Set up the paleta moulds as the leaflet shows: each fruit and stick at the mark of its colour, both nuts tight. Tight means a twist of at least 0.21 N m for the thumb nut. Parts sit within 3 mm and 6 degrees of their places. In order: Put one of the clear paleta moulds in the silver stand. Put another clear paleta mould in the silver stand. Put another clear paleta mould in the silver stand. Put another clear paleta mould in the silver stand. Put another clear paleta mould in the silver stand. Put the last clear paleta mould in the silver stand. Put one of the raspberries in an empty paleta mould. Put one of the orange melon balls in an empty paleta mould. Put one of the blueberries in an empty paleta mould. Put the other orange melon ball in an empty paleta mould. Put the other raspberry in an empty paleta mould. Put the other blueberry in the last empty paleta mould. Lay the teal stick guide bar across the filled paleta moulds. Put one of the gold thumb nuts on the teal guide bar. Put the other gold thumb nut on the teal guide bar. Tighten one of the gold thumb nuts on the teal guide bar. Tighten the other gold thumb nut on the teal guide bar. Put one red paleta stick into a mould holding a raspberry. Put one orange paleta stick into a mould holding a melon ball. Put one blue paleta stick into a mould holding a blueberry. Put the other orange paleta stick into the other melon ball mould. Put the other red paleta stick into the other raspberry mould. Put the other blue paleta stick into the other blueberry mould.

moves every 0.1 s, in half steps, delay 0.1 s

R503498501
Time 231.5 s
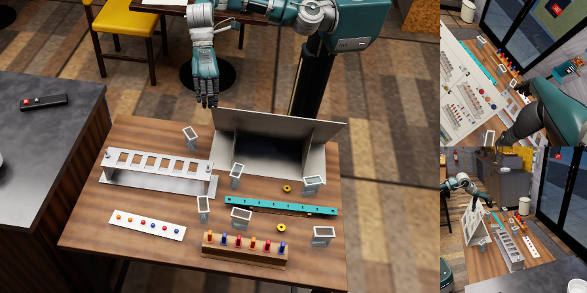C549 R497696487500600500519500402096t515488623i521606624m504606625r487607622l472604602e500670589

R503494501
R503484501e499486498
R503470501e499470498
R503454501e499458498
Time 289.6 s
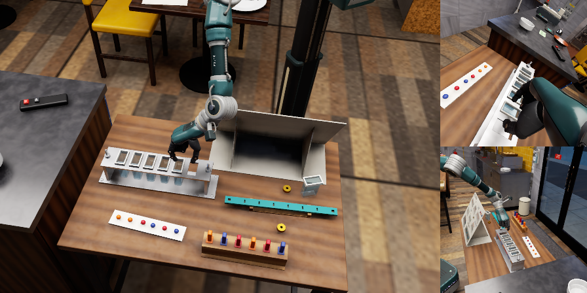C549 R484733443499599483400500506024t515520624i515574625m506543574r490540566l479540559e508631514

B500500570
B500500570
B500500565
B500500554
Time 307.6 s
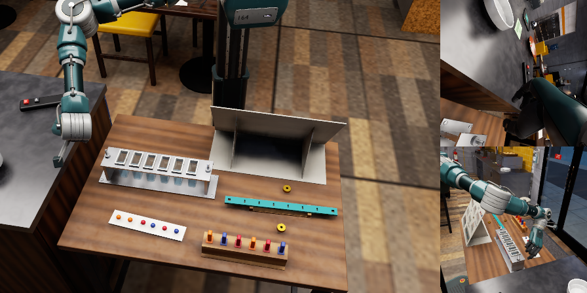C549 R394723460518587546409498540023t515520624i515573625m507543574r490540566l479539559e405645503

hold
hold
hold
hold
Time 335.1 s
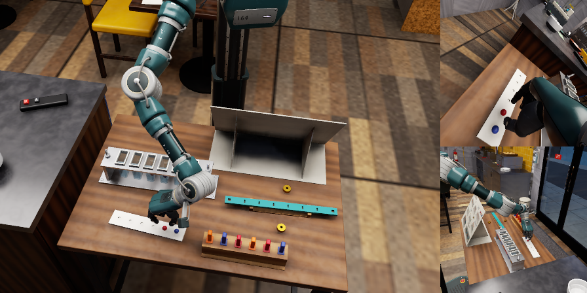C549 R464759408500600500401500517018t515524624i515570625m507544574r490540566l479539559e450678469

hold
hold
hold
hold
R501512502t500504500i500495500
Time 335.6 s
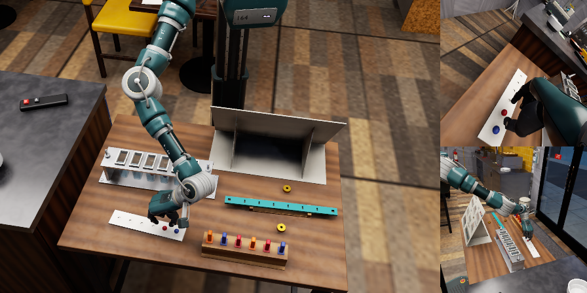C549 R464759408500600499401500516018t515524624i515570625m507544574r490540566l479539559e450678469

R501526502
R501532504t500504500i500495500
R501526504t500504500i500495500
R501514504t500504500i500495500
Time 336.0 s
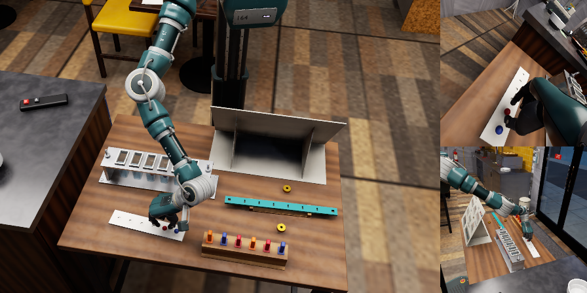C549 R464764408500600499401500517011t515528624i515565625m507544574r490540566l479539559e452680469

Rt500504500i500495500
Rt500504500i501495500
Rt500504500i501495500
Rt500501499i500498499
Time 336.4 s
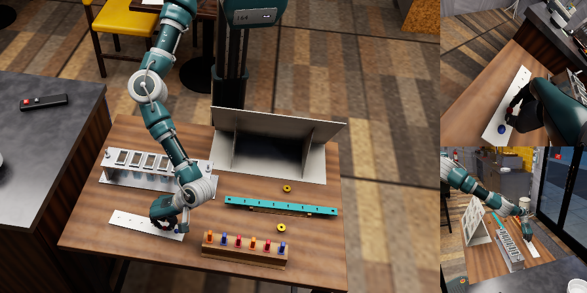C549 R464766408500600499401500516005t515532624i516560626m507544574r490540566l479539559e453680469

Rt501505498i501494497m500500498r500500498l500500499
Ri501495498m500500497r500500497l500500497
R501496502i501495499m500500497
R501476504t500506499m500500497r500500497l501500497
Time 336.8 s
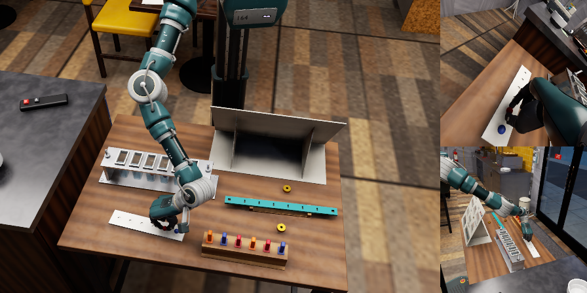C549 R464766408500600499401500517003t515532624i516558625m507544572r490540565l479539558e453680469

R499454509t500505499m500500497r500500497e470476498
R490430525m500500497l500501498
R478418546m500500497r500501498
R466418571
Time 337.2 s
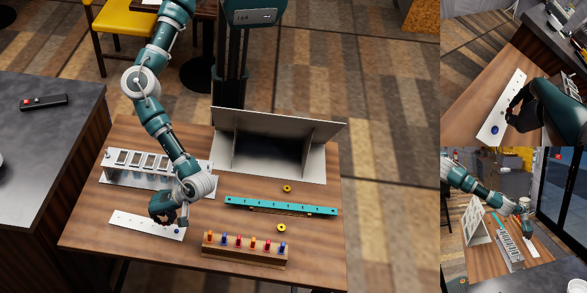C549 R463756411500600499401500516003t515533624i516558625m507544568r491540561l479540555e442675471

R456428592
R449446607500498500500r499501498l500500499e401458562
R444458613
R442470618
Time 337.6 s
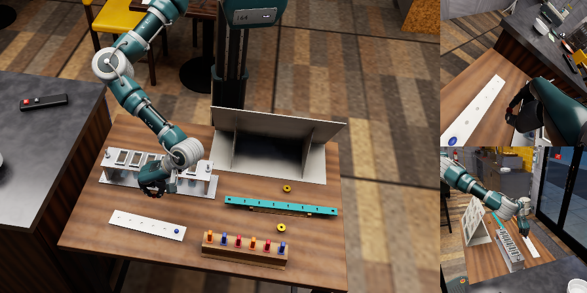C549 R453742429500600498401500515003t515533624i516558626m507544567r490542559l478540554e422666484

R444476617502500499500
R449484607
R455492594
R467504569
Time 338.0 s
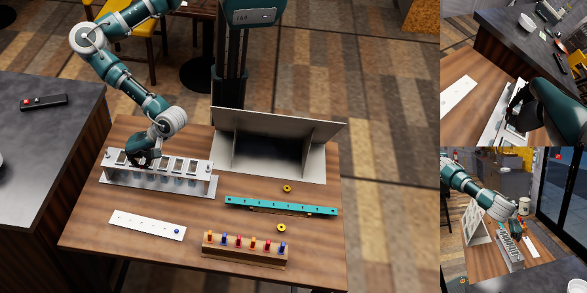C549 R442738451500600497401500515003t515533624i516558626m507544567r490542559l478540553e409657498

R480512545
R493512522
R499504509
hold
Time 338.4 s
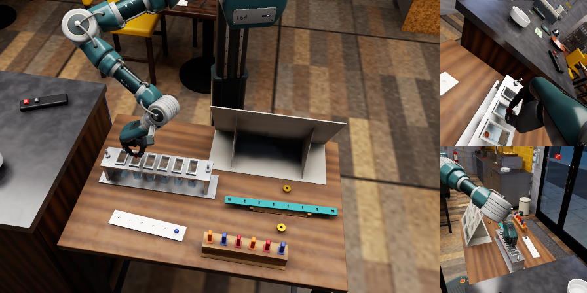C549 R438740458500600498401500515003t515533624i516558626m507544567r490542559l478540553e406655501

hold
R501510504
R499520504
R499518504
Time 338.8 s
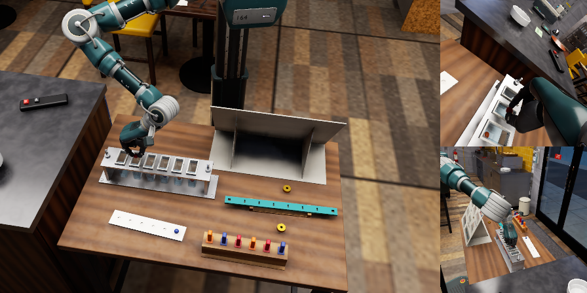C549 R438741459500600498401500515003t515533624i516558626m507544567r490542559l478540553e407655501

hold
R503500501500498500500t501505499
hold
hold
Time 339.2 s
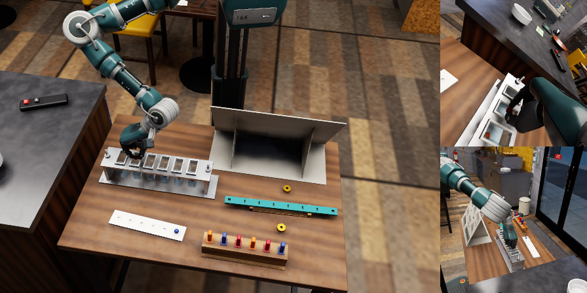C549 R437743459500600498401500514003t515533624i516558625m507544567r490542559l478540553e407656501

Rt501504499i500497499
Rt500501500i500499500
Rt500499500i500501500
Rt500499500
